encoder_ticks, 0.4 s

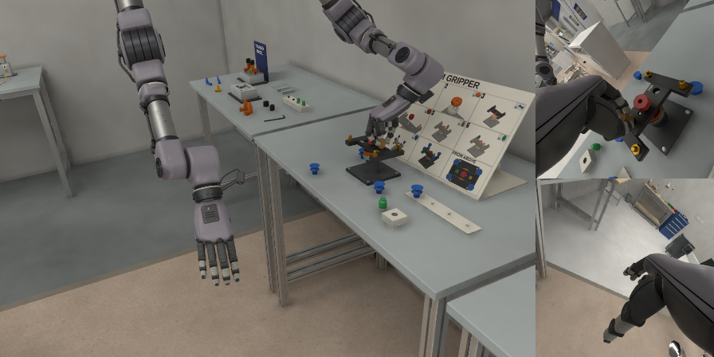R joints 43 -5 10 164 17 -164, 615 -96 43, 0 0 -100, 100 0 0, 96, tips 15 -12 123, 26 105 124, 5 106 125, -16 106 122, -40 102 103. L joints -2 37 85 73 -95 -108, 320 418 125, 2 0 -100, 25 97 0, 11, tips 15 -35 124, 22 -60 124, 5 -61 125, -12 -42 56, -28 -40 51. Torso joints 715. Base. Camera 1408 -143 640, -87 17 -46, 23 97 -8
2538,1996,2162,3911,2239,183,96,15,-12,123,26,105,124,5,106,125,-16,106,122,-40,102,103,2023,2472,3019,2877,971,822,11,15,-35,124,22,-60,124,5,-61,125,-12,-42,56,-28,-40,51,715,0,0,2048

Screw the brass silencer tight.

2539,1996,2161,3913,2238,182,96,15,-12,123,26,105,124,5,106,125,-16,106,122,-40,102,103,2109,2391,2962,2715,780,590,0,16,-49,118,21,-53,122,5,-54,121,-12,-42,56,-27,-39,52,715,0,0,2048
